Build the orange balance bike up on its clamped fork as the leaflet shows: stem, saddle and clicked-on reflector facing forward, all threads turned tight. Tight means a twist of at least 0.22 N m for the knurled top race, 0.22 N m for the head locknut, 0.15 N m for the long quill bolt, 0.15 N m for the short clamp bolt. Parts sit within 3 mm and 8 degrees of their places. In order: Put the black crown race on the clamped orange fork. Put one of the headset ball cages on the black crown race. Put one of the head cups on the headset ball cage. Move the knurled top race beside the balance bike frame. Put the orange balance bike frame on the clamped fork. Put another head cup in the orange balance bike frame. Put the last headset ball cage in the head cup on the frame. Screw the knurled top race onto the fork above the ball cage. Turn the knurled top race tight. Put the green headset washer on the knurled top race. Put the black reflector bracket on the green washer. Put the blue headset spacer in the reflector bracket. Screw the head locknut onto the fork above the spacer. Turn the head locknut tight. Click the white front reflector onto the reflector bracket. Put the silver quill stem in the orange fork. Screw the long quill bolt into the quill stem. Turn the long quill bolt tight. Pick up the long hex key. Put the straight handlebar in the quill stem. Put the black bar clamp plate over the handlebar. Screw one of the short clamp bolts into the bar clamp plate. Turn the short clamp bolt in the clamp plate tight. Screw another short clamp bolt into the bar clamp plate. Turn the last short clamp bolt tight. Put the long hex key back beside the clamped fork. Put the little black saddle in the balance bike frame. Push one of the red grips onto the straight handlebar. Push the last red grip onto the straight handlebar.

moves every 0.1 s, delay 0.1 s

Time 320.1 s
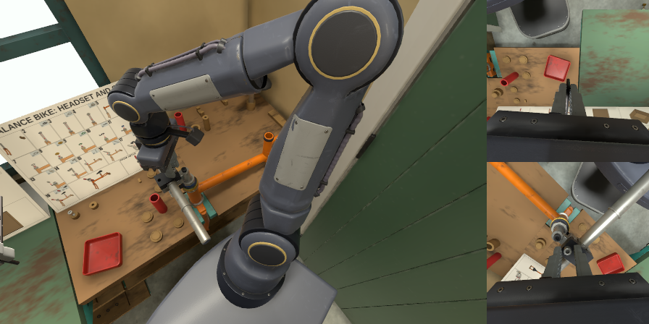C556 R452622330500600500496500400020e522530314 L389608277500600500413500451005e422529208

R501499499500448500500
R501499500500449500500
R501499500500448500500
R501500499500448500500
R500500499500448500500
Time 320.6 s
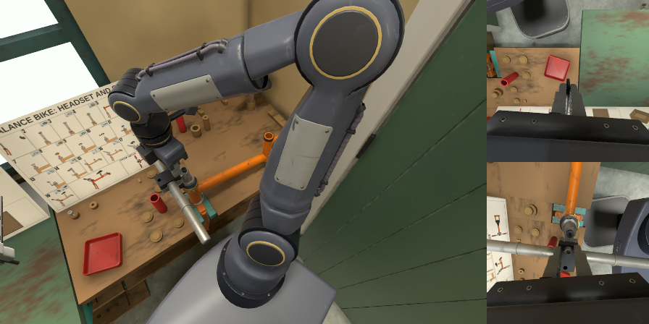C556 R452622330500600500574500433020e522530314 L389608277500600500413500451005e422529208

R500499499500447500500
R501499499500448500500
R501500499500448500500
R501500499500452501480
R501499499500470501500
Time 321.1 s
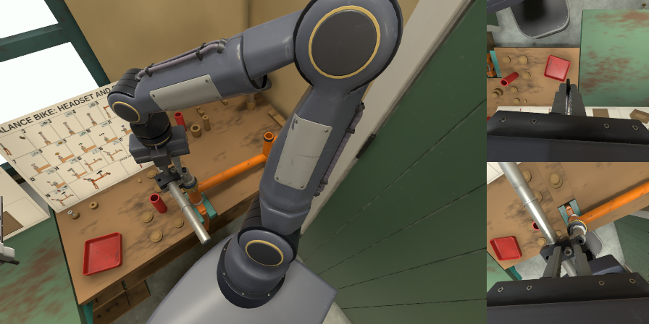C556 R452622330500600500594500533020e522530315 L389608277500600500413500451005e422529208

R501499499500489500500
hold
hold
hold
hold
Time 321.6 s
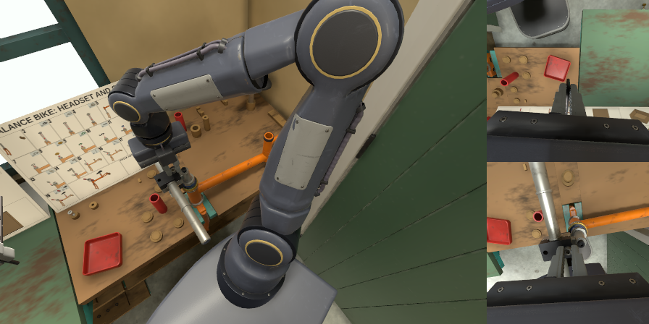C556 R452622330500600500587500549011e522530315 L389608277500600500413500451005e422529208

hold
R500500499500522500500
R500500499500544500500
R500500500501551500500
R500500500501551500500
R500500500500552500500
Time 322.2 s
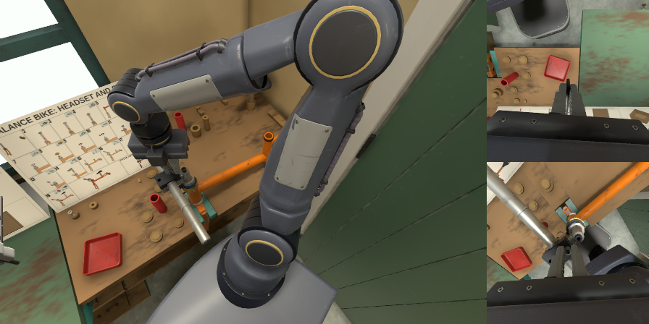C556 R452622330500600500600500501011e522530315 L389608277500600500413500451005e422529209

R500500499500552501500
R500500499500553501500
R500500499500552500500
R500500499500551500500
R500500499500552500500
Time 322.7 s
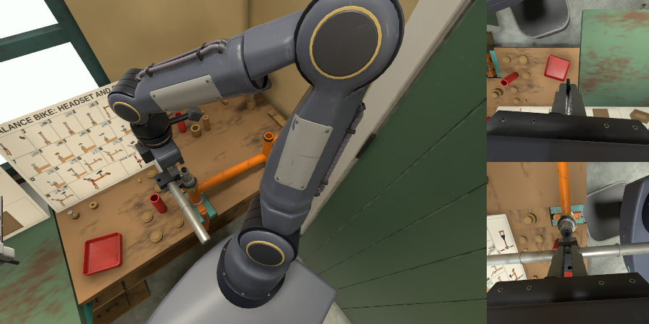C556 R452622330500600500548500412011e522530314 L389608277500600500413500451005e422529209

R500500499500552500500
R501500499500553500500
R501500499500553500500
R501500499500553500500
R500500499500551501500
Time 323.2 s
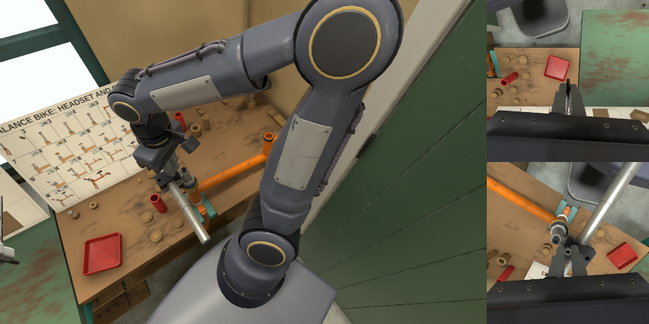C556 R452622330500600500455500411011e522530314 L389608277500600500413500451005e422529209

R500500499500553500500
R500500499500552500500
R500500499500552501500
R500500499500553501500
R500500499500553500500
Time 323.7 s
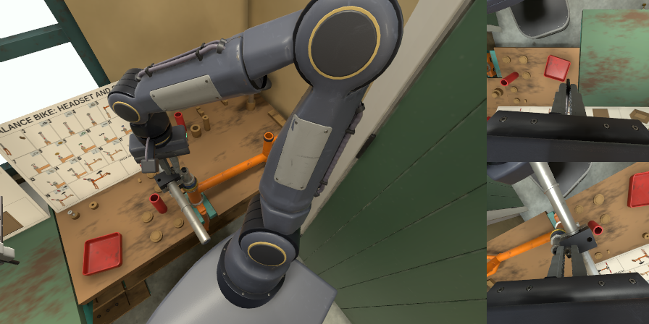C556 R452622330500600500401500487011e521530314 L389608277500600500413500451005e422529209

R500500499500552500500
R500500499500552500500
R500500499500551501500
R500500499500552501500
R500500499500553500500
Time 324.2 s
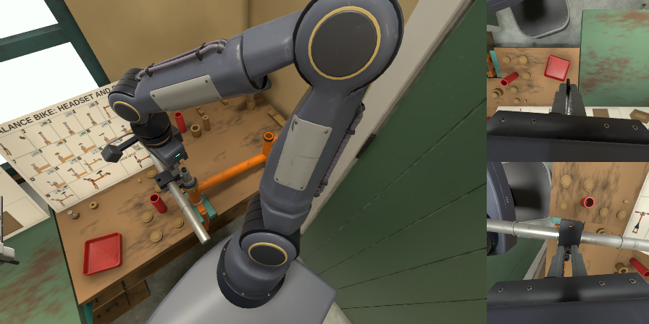C556 R452622330500600500433500575011e521530314 L389608277500600500413500451005e422529209

R500500499500548500510
R500500499500531500500
R500500499500511500500
hold
hold
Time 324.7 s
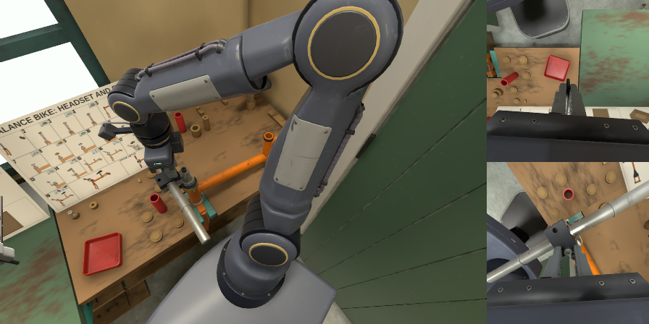C556 R452622330500600500484500599020e521530314 L389608277500600500413500451005e422529209

hold
R501499499500496500500
R501499499500478500500
R501499500500459501500
R501500500500451501500
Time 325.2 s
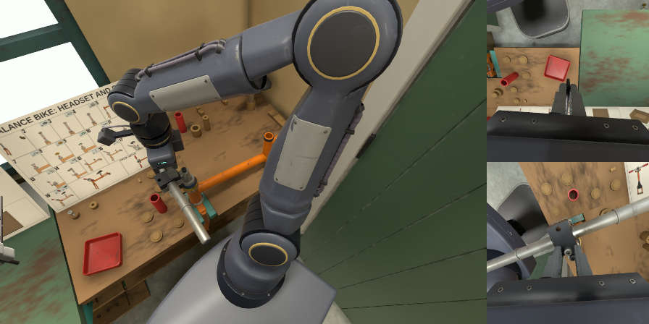C556 R452622330500600500462501593021e521530314 L389608277500600500413500451005e422529208

R501500499501449500500
R500499499501447500500
R500499499500447500500
R501499499500448500500
R501500499500447500500
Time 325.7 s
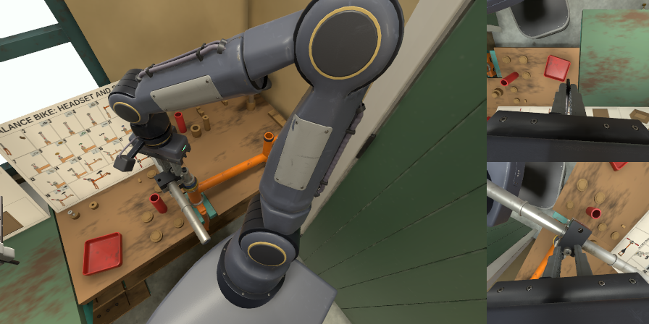C556 R452622330500600500402500522021e522530314 L389608277500600500413500451005e422529208

R501500500500448500500
R500499500500447500500
R500499499500449500500
R501499499500448500500
R501500499500449500500
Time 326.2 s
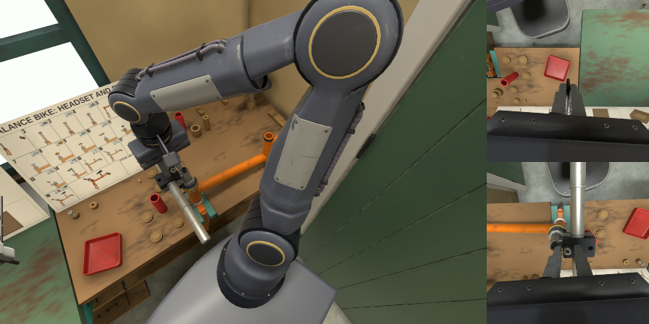C556 R452622330500600500421500439021e522530314 L389608277500600500413500451005e422529208

R501500499501447500500
R501500499501447500500
R501499499500448500500
R501499499500448500500
R500499500500448500500
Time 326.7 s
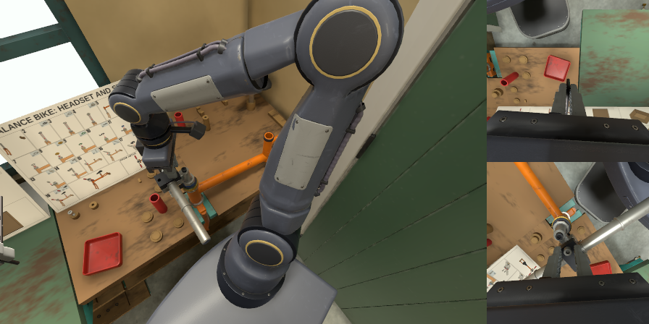C556 R452622330500600500515500401021e522530314 L389608277500600500413500451005e422529208

R500499500500447500500
R501500499500448500500
R501500499500448500500
R501499499500448500500
R501499499500448500500
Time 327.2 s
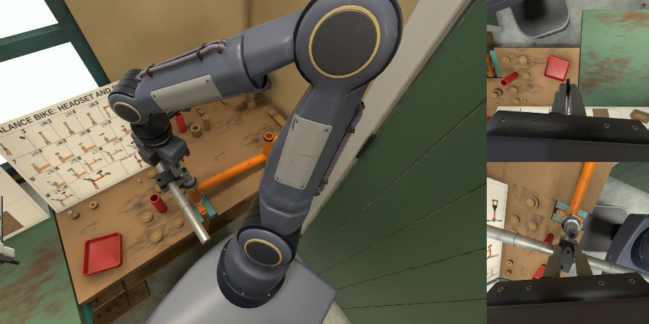C556 R452622330500600500590500457021e522531315 L389608277500600500413500451005e422529208

R501500499500448501500
R500500499500448501500
R500499499501451500500
R501499500501470500500
R501499500500489500500
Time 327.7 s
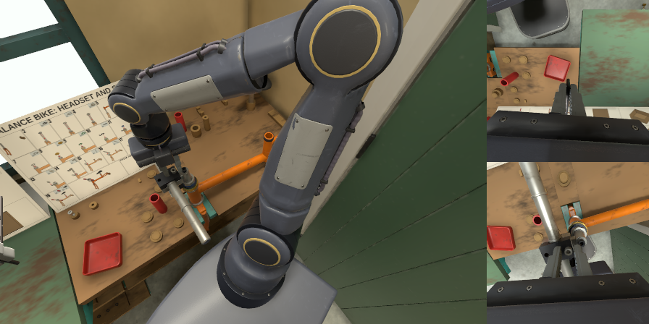C556 R452622329500600500591500541021e522531315 L389608277500600500413500451005e422529208

hold
R500500499500500500479
hold
R501499499
R501499499
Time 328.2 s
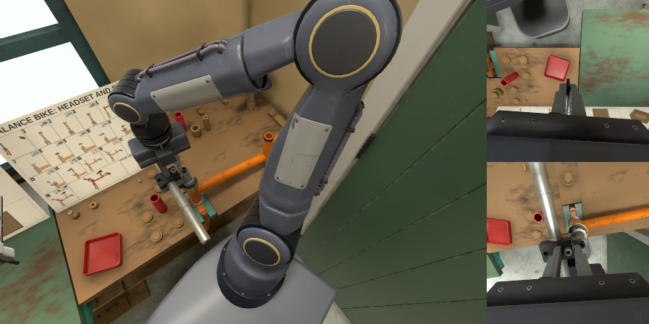C556 R452622330500600500587500549014e522531315 L389608277500600500413500451005e422529208

hold
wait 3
R501499499500522500500
R501499499500544500500
R500499499500551500500
R500499499500552501500
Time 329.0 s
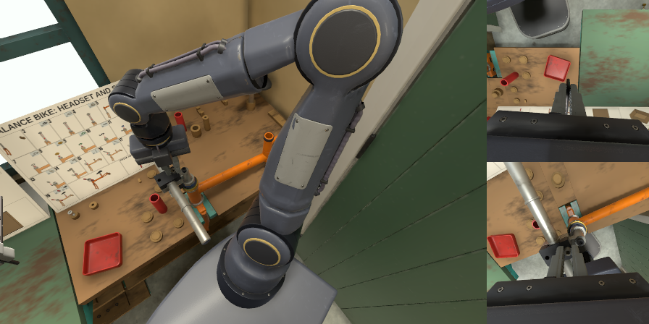C556 R452622330500600500598500519012e522531315 L389608277500600500413500451005e422529208

R500499499500553501500
R500499499500553500500
R500499499500551500500
R500499499500551500500
R500499499500553500500
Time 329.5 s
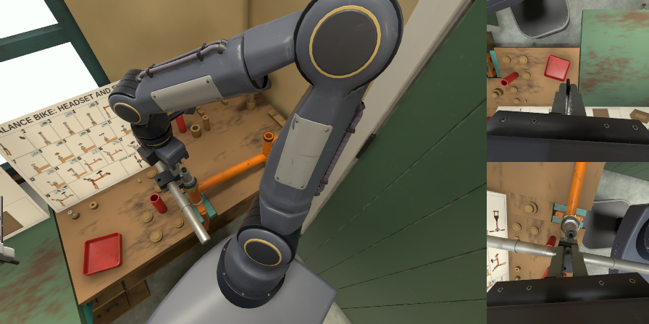C556 R452622330500600500572500431012e522531315 L389608277500600500413500451005e422529208

R500499499500552500500
R500499499500552501500
R500499499500552501500
R500499499500551500500
R500499499500552500500
